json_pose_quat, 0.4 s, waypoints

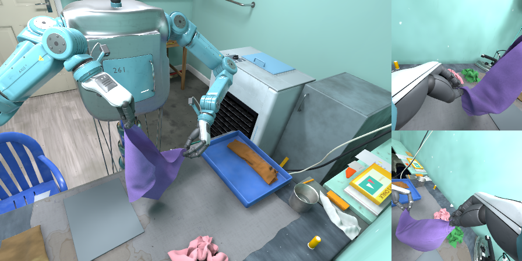R 473 -128 442, 2 18 -98, 92 37 8, 0, tips 15 43 125, 23 50 125, 6 49 127. L 462 71 224, -1 -79 -62, -100 1 0, 0, tips 16 -43 123, 22 -52 125, 5 -52 124. Base. Camera 945 -253 814, -62 46 -64, 53 84 9
{"right": {"position": [0.473, -0.128, 0.442], "rotation": [0.044, -0.555, -0.827, -0.080], "gripper": 0.000, "thumb": [0.015, 0.043, 0.125], "index": [0.023, 0.050, 0.125], "middle": [0.006, 0.049, 0.127]}, "left": {"position": [0.462, 0.071, 0.224], "rotation": [0.312, 0.632, -0.639, 0.308], "gripper": 0.000, "thumb": [0.016, -0.043, 0.123], "index": [0.022, -0.052, 0.125], "middle": [0.005, -0.052, 0.124]}, "base": [0.000, 0.000, 0.000]}

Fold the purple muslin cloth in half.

{"right": {"position": [0.458, -0.181, 0.407], "rotation": [0.084, -0.633, -0.759, -0.125], "gripper": 0.001, "thumb": [0.018, 0.071, 0.114], "index": [0.019, 0.032, 0.117], "middle": [0.005, 0.039, 0.120]}, "left": {"position": [0.448, 0.073, 0.246], "rotation": [0.279, 0.648, -0.651, 0.280], "thumb": [0.017, -0.061, 0.114], "index": [0.020, -0.039, 0.119], "middle": [0.005, -0.048, 0.122]}}
